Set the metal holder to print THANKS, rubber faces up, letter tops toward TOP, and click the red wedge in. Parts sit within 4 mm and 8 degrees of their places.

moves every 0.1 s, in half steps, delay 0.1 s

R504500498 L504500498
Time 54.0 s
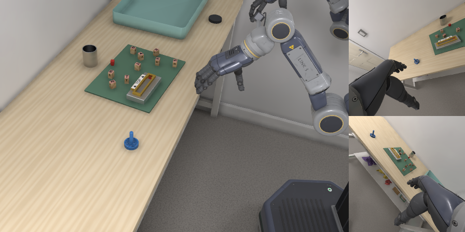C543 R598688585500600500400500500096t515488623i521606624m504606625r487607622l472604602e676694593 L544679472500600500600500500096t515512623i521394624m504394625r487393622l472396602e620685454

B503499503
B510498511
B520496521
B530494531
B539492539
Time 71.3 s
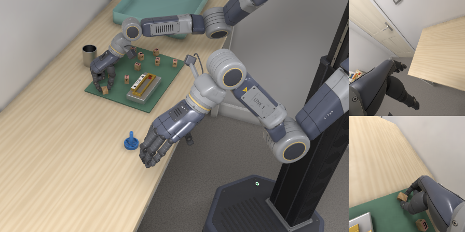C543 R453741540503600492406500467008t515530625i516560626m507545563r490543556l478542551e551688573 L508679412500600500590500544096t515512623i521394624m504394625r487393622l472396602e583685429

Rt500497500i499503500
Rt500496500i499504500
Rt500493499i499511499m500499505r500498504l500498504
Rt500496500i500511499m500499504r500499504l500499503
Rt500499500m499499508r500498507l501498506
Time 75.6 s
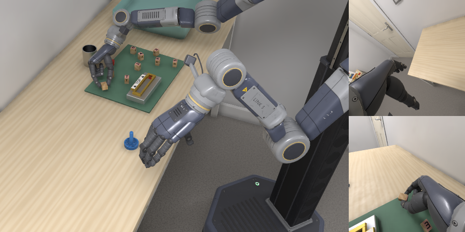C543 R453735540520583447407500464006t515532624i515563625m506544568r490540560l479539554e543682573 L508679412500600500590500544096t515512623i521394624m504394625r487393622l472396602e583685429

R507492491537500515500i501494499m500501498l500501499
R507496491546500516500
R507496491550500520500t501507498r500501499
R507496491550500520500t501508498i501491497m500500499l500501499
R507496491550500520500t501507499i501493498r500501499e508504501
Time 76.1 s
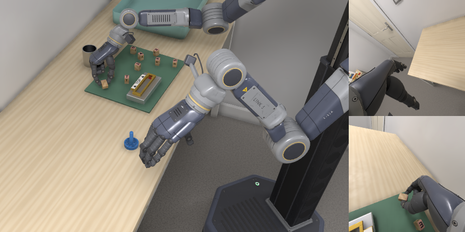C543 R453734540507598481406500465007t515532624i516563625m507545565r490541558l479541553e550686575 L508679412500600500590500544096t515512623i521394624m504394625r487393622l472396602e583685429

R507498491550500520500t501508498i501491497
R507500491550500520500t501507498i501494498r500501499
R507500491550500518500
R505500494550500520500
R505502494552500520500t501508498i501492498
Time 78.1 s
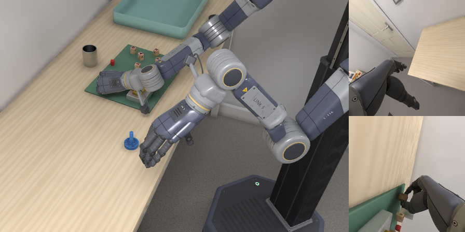C543 R455739539471558576407500464007t516532625i516563625m507544565r490543558l479542553e549691563 L508679412500600500590500544096t515512623i521394624m504394625r487393622l472396602e583685429

hold
R502502500t500503499i500497499
Rt500499500i500499500
Rt500498500i500502500
R502496500t501497500i500503500
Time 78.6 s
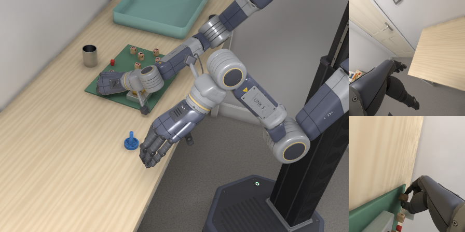C543 R455740539471558576407500464008t515531625i516563626m507544565r490543558l479542553e549691563 L508679412500600500590500544096t515512623i521394624m504394625r487393622l472396602e583685429

R504484500t501497500i500504500
R502470502t500492500i500508500m500500502r500499502l500499501
R502462502490500497500r500500503e495492514
R500460504479500492500m500500506r500498505l501498503
R501470506467500487500i499501500m500500506r500499504l501498503
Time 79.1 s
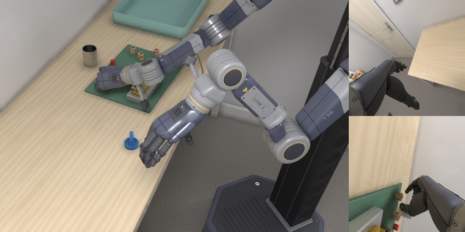C543 R455734539472562573407500464020t516523625i516572626m507544567r490542560l479541554e549691565 L508679412500600500590500544096t515512623i521394624m504394625r487393622l472396602e583685429

R499484508454500482500m500500505r500498503l501498503
R499490510448500480500m500499503r500499503l500500502
R499492510448500480500m500500502r500500502l500500502
R499494510450500480500m500500502r500500502
R499496508450500482500l500500502e496484524
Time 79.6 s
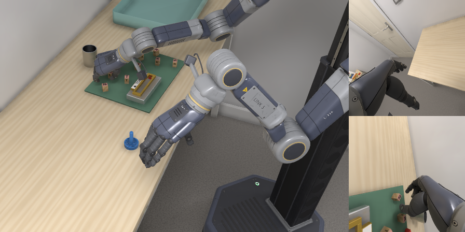C543 R454731540485591539407500464021t515522625i515572626m507544573r490540565l479539558e552690571 L508679412500600500590500544096t515512623i521394624m504394625r487393622l472396602e583685429

R499496508454500484500
R499496508461500485500
R500496504469500489500
R502498502477500492500
R502498500488500495500
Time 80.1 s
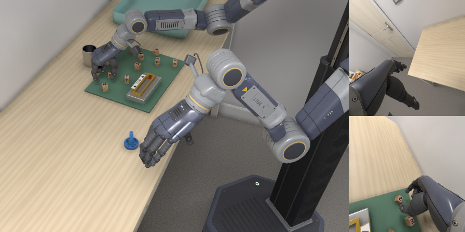C543 R454731541498600504407499464021t515522625i515572626m507544574r490540566l479539559e552687576 L508679412500600500590500544096t515512623i521394624m504394625r487393622l472396602e583685429

R502498500
hold
R504500500500500500500
hold
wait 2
R502508496500502500500t499506500i500494500
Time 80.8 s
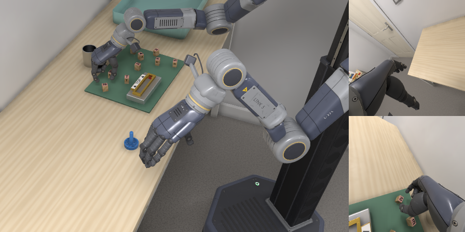C543 R454731541500600500407500464021t515522625i515572626m507544574r490540566l479539559e552687576 L508679412500600500590500544096t515512623i521394624m504394625r487393622l472396602e583685429

R501518494500504498500
R504524496t500506500i500494500
R504524498t500505500i500494500
R504520500t500505500i500494500
R502512500t500505500i501494500
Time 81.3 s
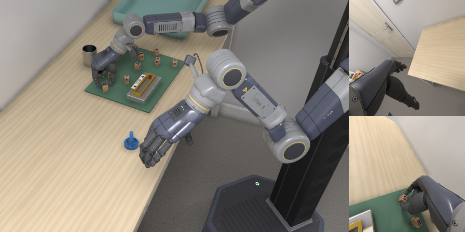C543 R454737540501600500406501466010t515529625i515564626m507544574r490540566l479539559e552688575 L508679412500600500590500544096t515512623i521394624m504394625r487393622l472396602e583685429

R502504500t500503500
Rt501505498i501494498m500500499r500500499
Rt501511496i501489496m500500497r500500497l500500498
Rt501515495i502485495
R502496500i502486495m500500497r500500497l501500497
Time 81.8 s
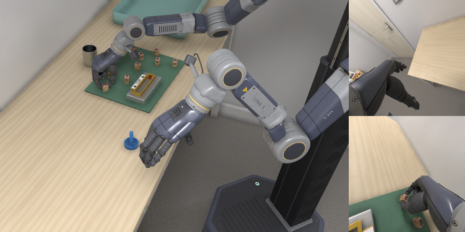C543 R454738540501600500406501466007t515531624i515561625m507544573r491540564l479539558e552688574 L508679412500600500590500544096t515512623i521394624m504394625r487393622l472396602e583685429

R502482500m500500497r500500497l501501497
R506466497500502502500t502515496m500500497
R518448494500512502500m500500497r500500497l500500498
R537438491500524500500m500500497r499500497l500500498e520510504
R569446484500544498500
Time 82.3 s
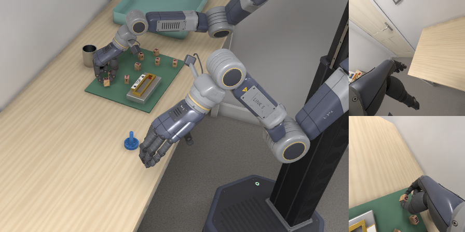C543 R456730540500600500404500472006t515531624i515561625m507544568r491540560l479539555e553688575 L508679412500600500590500544096t515512623i521394624m504394625r487393622l472396602e583685429

R594466478500562498500m500500497r500501497l500501498
R598482476500568500500
R590494478502564500500m500500497r500501498l500501498
R573502484502550500500
R553504487500536498500
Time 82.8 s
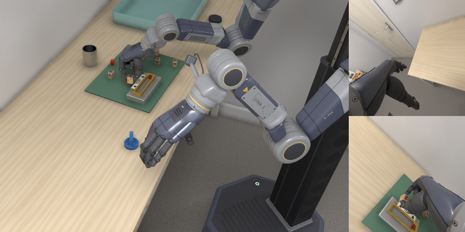C543 R479723534499600500404499526006t515531624i515561625m507544564r490541557l479541552e569699563 L508679412500600500590500544096t515512623i521394624m504394625r487393622l472396602e583685429

R532504493500520498500m500501499r500502499l500501499
R516502497502510498500
R508500499
hold
hold
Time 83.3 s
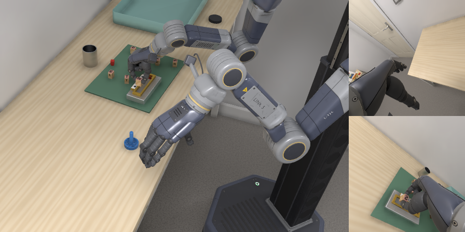C543 R485724533500600500408500540007t515531624i515561625m507545563r490543556l478542551e574702558 L508679412500600500590500544096t515512623i521394624m504394625r487393622l472396602e583685429

hold
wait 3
R502506500500500502500
R502514500498500504500
R502518498e512502495
R502518498e506500499
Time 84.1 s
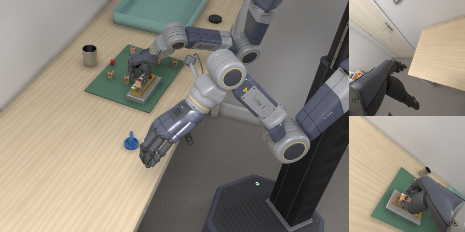C543 R485726533499600500408499540007t515531624i515561625m507545563r490543556l478542551e576702557 L508679412500600500590500544096t515512623i521394624m504394625r487393622l472396602e583685429

R502518498e504500498
R502516496
R502516498
R502516500
R502512500
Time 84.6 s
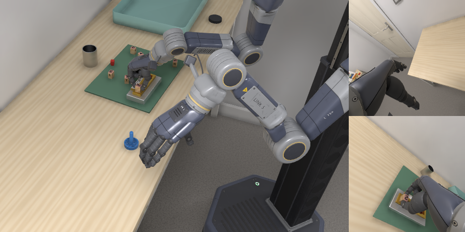C543 R484732532499600499408499540007t515531624i515561625m507545563r490543556l478542551e578703556 L508679412500600500590500544096t515512623i521394624m504394625r487393622l472396602e583685429

R502508500
hold
hold
hold
R502500500t501508498i501493498
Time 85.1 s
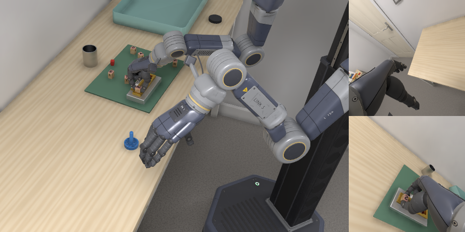C543 R484733532499600499408499540007t515531624i515561625m507545563r490543556l478542551e579703555 L508679412500600500590500544096t515512623i521394624m504394625r487393622l472396602e583685429

Rt499500500i500499500
Rt500498500i500501500
R504496500t500497500i500503500
R502488500t501497500i500504500
R502478502t501493500i500508500m500500502r500499502l500499501
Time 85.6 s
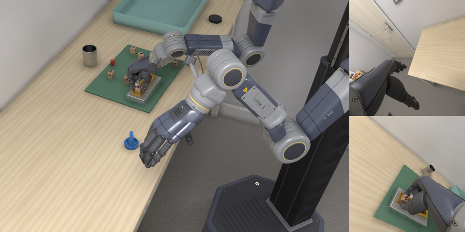C543 R484733532499600499408499540011t515528625i515563625m507545563r490543556l478542551e579703555 L508679412500600500590500544096t515512623i521394624m504394625r487393622l472396602e583685429

R505472512500490502500t500493500i500508500m500498506r500497503l501498505
R510474523500478500500m499498507r500498506l500499504
R516484541500460498500m499499507r500499504l501498504
R519494557500444498500m499500505r500500503l500499504
R522498566500436500500m500500502r500500502l501499504e531502485
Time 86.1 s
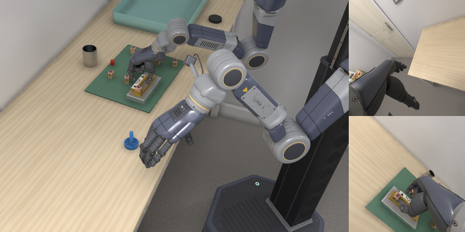C543 R486728539500600499402500518022t515521625i515572625m506543571r491540561l479539555e583703553 L508679412500600500590500544096t515512623i521394624m504394625r487393622l472396602e583685429

R522498570502428502500m500500502r500500502l500500503e511498517
R525500578502422500500m500500502r500500502e492494545
R527500584500416500500r500500502l500500501e475488562
R528498588500410500500r500500502e460480574
R526498588500410500500e446474575
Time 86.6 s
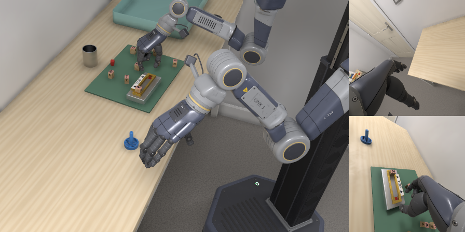C543 R493728560500600500414500449022t515521625i515572625m506543574r491540564l479539559e585703558 L508679412500600500590500544096t515512623i521394624m504394625r487393622l472396602e583685429

R525496584500412502500e445466581
R522502574500422502500
R520508565500434500500
R516512547500450500500
R513514531500466502500
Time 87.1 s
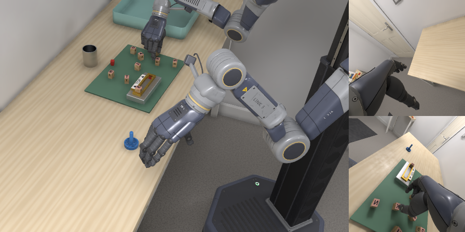C543 R498729581500600499469500405022t515521625i515572625m506543574r491540565l479539559e572693578 L508679412500600500590500544096t515512623i521394624m504394625r487393622l472396602e583685429

R510512517500480500500
R507506507502490500500
hold
R502498500
hold
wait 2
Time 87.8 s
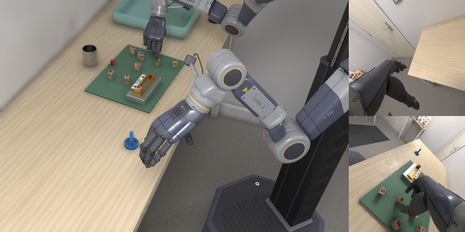C543 R500731584500600500483500402022t515521625i515572625m506543574r491540565l479539559e570690583 L508679412500600500590500544096t515512623i521394624m504394625r487393622l472396602e583685429

R502508500t500506500i500495500
R502518500500502500500
R502524498t500506500i500495500
R504524498t500505500i500495500
R504518500t500505500i500495500
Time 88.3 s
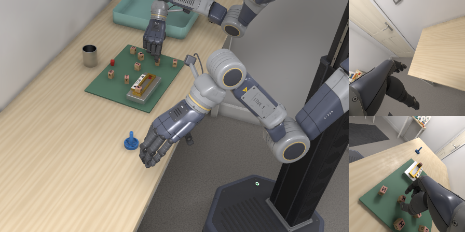C543 R500736584500600500482500402013t515527625i516568626m506543574r491540565l479539559e570691582 L508679412500600500590500544096t515512623i521394624m504394625r487393622l472396602e583685429

R502512500t500505500i500495500
R502506498t500505500i500495500
Rt500501500i500498500
Rt500506498i500494498m500500499
R502498500t501511496i502489496m500500497r499500497l501500498
R502496500t501515495i502486495
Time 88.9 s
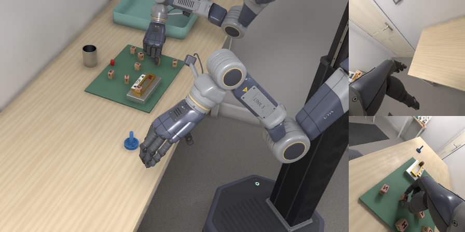C543 R500738584500600500482500402008t515531625i516563626m506543574r491540565l479539559e570691581 L508679412500600500590500544096t515512623i521394624m504394625r487393622l472396602e583685429

R502484500m500500497l501500497
R502470498500502500500i502486496m500500497r500500497l501500497
R501452490500510500500m500500497
R496438478500522500500m500500497r500500497l500500498
R490446455500546500500m500500497r500501497l500500498
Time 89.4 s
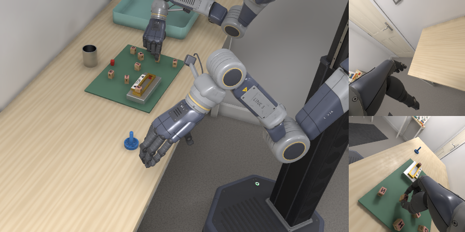C543 R499732584500600500478500402006t515532624i516562625m506543569r490540561l479539555e570691581 L508679412500600500590500544096t515512623i521394624m504394625r487393622l472396602e583685429

R486464433500570500500e535538441
R481482419500584500500m500500497r500501498l500501498e541546414
R479492416500590500500e535546391
R481498415500592500500m500500497r500501498l500501498
R481498417500592500500
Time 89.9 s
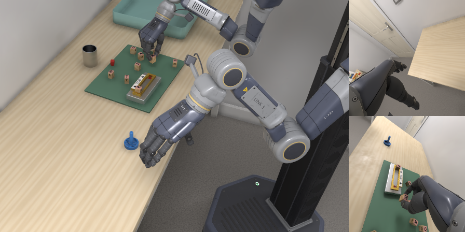C543 R495724568500600500430500429006t515532624i516562626m506544566r490541558l479540553e579701562 L508679412500600500590500544096t515512623i521394624m504394625r487393622l472396602e583685429

R481498421500586500500
R482498425500580500500m500501499r500501499l500501499
R484498433500574502500
R485500441500566502500
R488502453500552502500
